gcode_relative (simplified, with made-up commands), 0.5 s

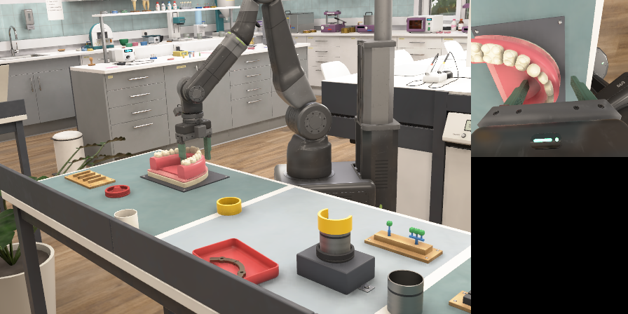R 422 42 48, 0 0 -100, -72 -69 0, 86. Base. Camera 228 1702 515, 4 -96 -27, -100 -3 -5

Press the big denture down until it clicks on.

G91 G1 X-0.2 Y-0.7 Z-6.5
